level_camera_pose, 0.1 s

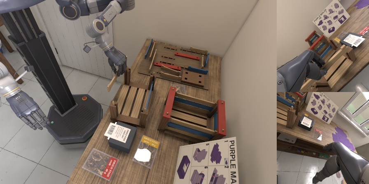R -400 633 346, 0 100 0, 77 0 -63, 96, tips 15 -12 123, 21 106 124, 4 106 125, -13 107 122, -28 104 102. L -72 589 589, 3 100 -2, -87 3 50, 3, tips 15 -37 124, 21 -56 126, 5 -54 125, -13 -50 122, -28 -52 110. Base. Camera 826, 5 78 62, 100 -6 0
R400658337500600500577500437096t500500500i500500500m500500500r500500500l500500500 L482647397503600498413503550003t500500500i500500500m500500500r500500500l500500500 B500500500

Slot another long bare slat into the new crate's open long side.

L482647397503600498413503550000t498484494i499511496m500501499r501503498 B516469529
